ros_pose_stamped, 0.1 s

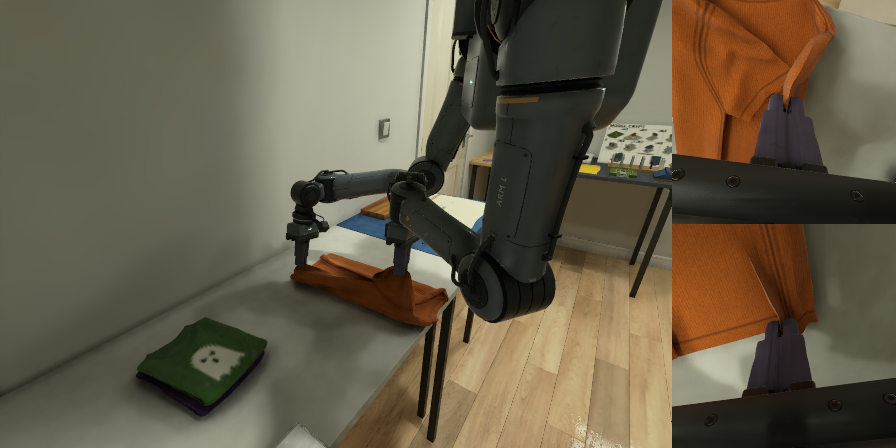R 492 -147 898, 7 19 -98, 33 92 20, 2. L 190 -66 960, 4 12 -99, 34 93 13, 4. Base. Camera 144 657 1393, 26 -88 -40, -96 -27 -3
right_pose: {position: {x: 0.4924, y: -0.1470, z: 0.8979}, orientation: {x: 0.171, y: 0.980, z: 0.099, w: 0.018}}
right_gripper: {position: 0.0024}
left_pose: {position: {x: 0.1896, y: -0.0656, z: 0.9602}, orientation: {x: 0.175, y: 0.982, z: 0.063, w: 0.009}}
left_gripper: {position: 0.0044}
base: {forward: 0.0000, left: 0.0000, turn_left: 0.000}

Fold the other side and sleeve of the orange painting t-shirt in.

right_pose: {position: {x: 0.4900, y: -0.1538, z: 0.8941}, orientation: {x: 0.174, y: 0.977, z: 0.120, w: 0.022}}
right_gripper: {position: 0.0000}
left_pose: {position: {x: 0.1827, y: -0.0825, z: 0.9517}, orientation: {x: 0.175, y: 0.982, z: 0.071, w: 0.012}}
left_gripper: {position: 0.0000}
